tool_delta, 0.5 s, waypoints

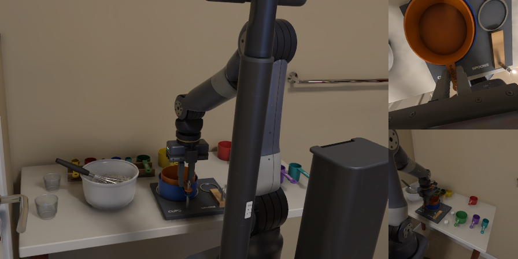R 14 564 1095, 0 100 -1, 95 0 31, 15. Base. Camera 1491, 2 35 94, 100 -7 0

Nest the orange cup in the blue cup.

R500500507500500500493
